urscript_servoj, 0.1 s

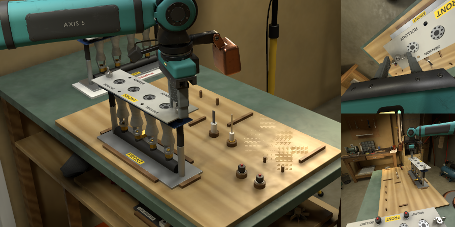R joints 16 3 86 0 90 -8, 669 -174 1053, 1 -1 -100, 13 99 -1, 46. Camera 218 -1101 1608, 37 79 -48, 89 -44 -5
servoj([0.2769, 0.0580, 1.5067, -0.0045, 1.5664, -0.1430])
rq_move(148)

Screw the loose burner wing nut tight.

servoj([0.2781, 0.0586, 1.5064, -0.0001, 1.5654, -0.6673])
